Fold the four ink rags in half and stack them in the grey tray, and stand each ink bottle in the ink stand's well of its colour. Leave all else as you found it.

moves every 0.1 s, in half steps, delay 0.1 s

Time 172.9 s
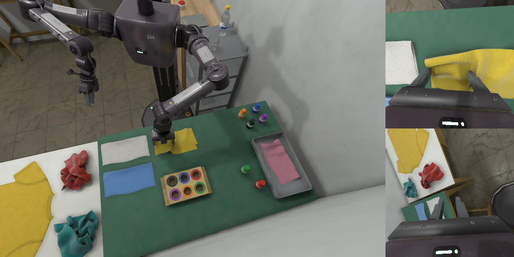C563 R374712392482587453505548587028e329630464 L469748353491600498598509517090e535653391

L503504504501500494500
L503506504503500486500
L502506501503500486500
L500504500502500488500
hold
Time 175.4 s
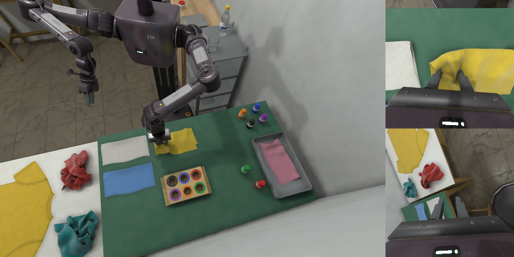C563 R374712392482587453505548587028e329630464 L468749353502600500599498517034e525653388

L513502505501500498493
L512502504501500498500
L512502504501500498493
L512502504
L512502504500502496493
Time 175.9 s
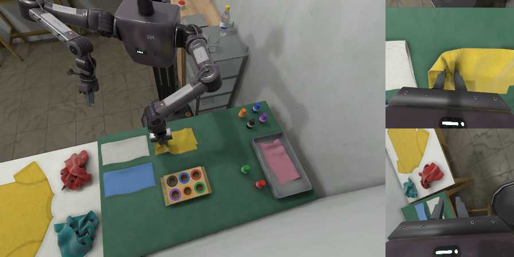C563 R374712392482587453505548587028e329630464 L470749353504600501598496517020e527653388

L512502504
L512502504500500496493
L513502505500500496493
L512502504500500496500
L512500504500500496500
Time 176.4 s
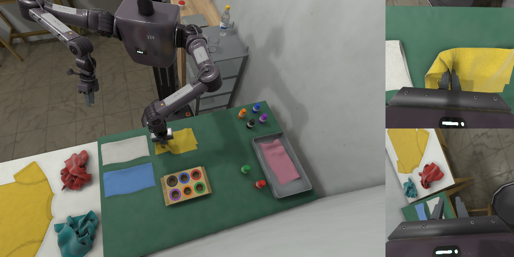C563 R374712392482587453505548587028e329630464 L472749354507600501598493517004e526652388

L510500503501500494500
L507500504
L507500504502500496500
L505498503
hold
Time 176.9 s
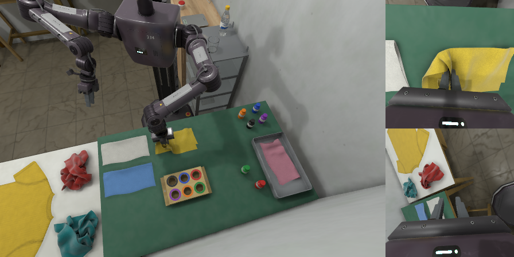C563 R374712392482587453505548587028e329630464 L474749354511599502598489517004e524652388

hold
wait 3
L502496501
L502494501
L502492501
L502490501497500501500
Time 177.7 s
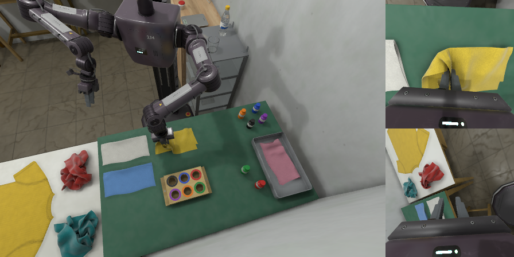C563 R374712392482587453505548587028e329630465 L474748354511599502598489517004e525652388

L503484499494504503500
L505478496489506508500e525484509
L504474493486506509500e530482511
L503472495486506509500e532488512
L504472493486506509500e529488513
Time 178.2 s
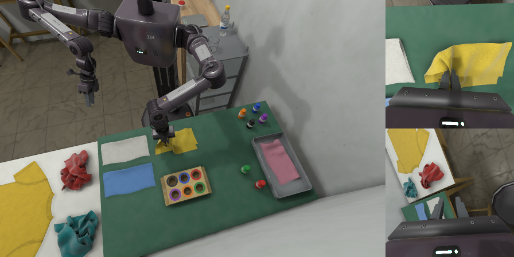C563 R374712392482587453505548587028e329630464 L474742352505600492599496513004e532648391

L503474495488506510500
L502484496493504505500
hold
hold
hold
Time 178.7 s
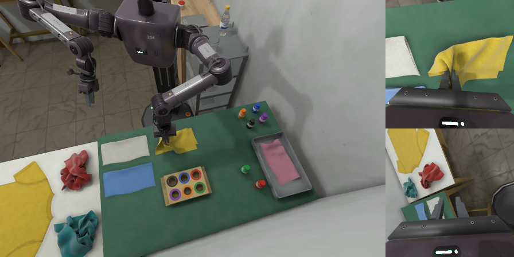C563 R374712392482587453505548587028e329630465 L474739351501599486599501510004e536646393

hold
hold
L502498505
hold
hold
hold
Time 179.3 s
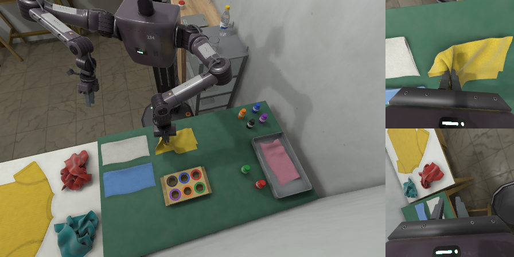C563 R374712392482587453505548587028e329630465 L474739351501599486599501510004e536646393

L496506503504500497500
L491510504509500496500
L488512505509498496500
L491512504509498496500
L491512504510498494500
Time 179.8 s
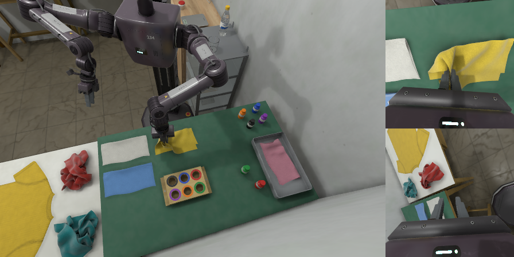C563 R374712392482587453505548587028e329630465 L472741352504600493599497511004e530648390

L490512506510498494500
L490512506509500496500
L491510504509500496516e462496491
L496506503
L497500501
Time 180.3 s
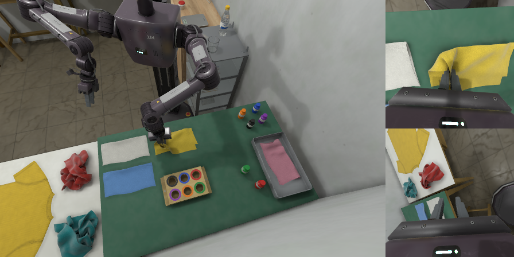C563 R374712392482587453505548587028e329630464 L469744352509600501599491511005e522648388

hold
hold
hold
L501498503500500500525
L496498503
